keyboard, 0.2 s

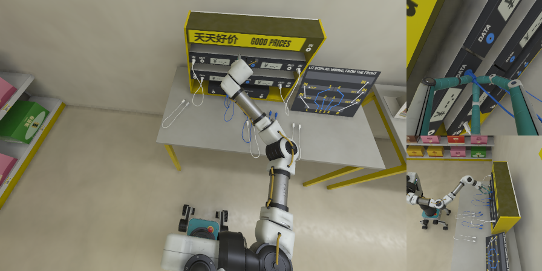R 190 659 774, 12 60 79, -4 80 -60, 6, tips 0 -11 198, 7 7 199, -4 7 199. Base. Camera 960, 0 89 46, 100 0 0

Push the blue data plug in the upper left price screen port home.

> s2 x1 middle -1 0 0
